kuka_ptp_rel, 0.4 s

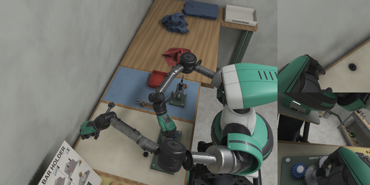R joints 104 26 -94 102 129 -74 -71, 347 38 75, 0 -1 -100, -78 63 -1, 9, tips 14 31 124, 16 66 125, 7 44 66, -10 40 59, -21 40 54. L joints 118 27 -120 63 92 -49 39, 717 186 103, 1 0 -100, -100 -1 -1, 22, tips 15 -21 124, 15 -73 125, 6 -43 74, -10 -41 65, -21 -39 59. Torso joints 224. Base. Camera 330 856 1142, 16 -70 -70, -96 -26 4

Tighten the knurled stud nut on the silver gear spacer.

R: PTP_REL {A1 12.06, A2 10.02, A3 -11.54, A4 18.41, A5 -18.60, A6 27.59, A7 50.45}
R: GRIP(0.0)
R: SET_middle({middle_x 0.0, middle_y 0.0, middle_z -2.4})
R: SET_ring({ring_x 0.1, ring_y 0.9, ring_z -1.2})
R: SET_little({little_x -0.5, little_y 1.4, little_z -2.4})
L: PTP_REL {A1 -0.41, A2 -0.18, A3 -0.03, A4 -0.35, A5 0.04, A6 0.19, A7 -0.10}
L: GRIP(22.0)
SET_torso({t1 1.7})
